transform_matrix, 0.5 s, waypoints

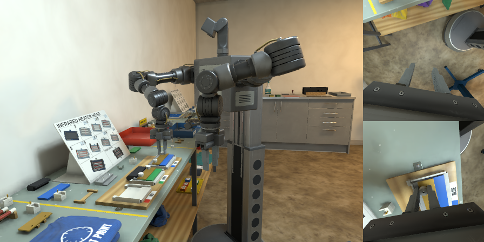R 398 -56 56, 0 -1 -100, -74 67 0, 20. L 412 439 147, 0 0 -100, -93 -37 1, 44. Base. Camera 869 1148 461, -43 -88 -18, -90 44 -2
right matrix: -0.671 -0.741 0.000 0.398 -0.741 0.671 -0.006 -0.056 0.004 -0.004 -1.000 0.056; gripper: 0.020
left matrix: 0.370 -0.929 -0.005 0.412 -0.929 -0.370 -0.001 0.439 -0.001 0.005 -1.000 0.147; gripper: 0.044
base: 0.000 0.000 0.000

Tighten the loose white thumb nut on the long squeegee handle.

right matrix: -0.637 -0.771 -0.001 0.397 -0.771 0.637 -0.005 -0.055 0.004 -0.002 -1.000 0.056; gripper: 0.034
